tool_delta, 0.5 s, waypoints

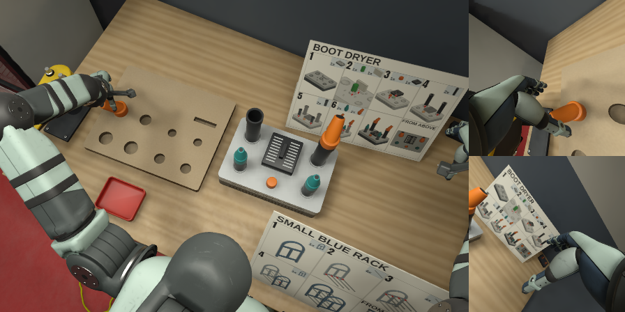R 451 750 288, 0 100 0, 24 0 97, 81, tips 13 -10 103, 18 89 104, 3 90 105, -11 90 102. L -347 997 564, 1 100 1, 31 0 -95, 81, tips 13 10 103, 18 -89 104, 3 -89 105, -11 -90 102. Base. Camera 1124, 1 94 35, 100 -1 0

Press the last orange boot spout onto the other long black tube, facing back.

R500500500500500502500 L500504519500500500488t500487501i500508501m500509500r500508500 B500500500
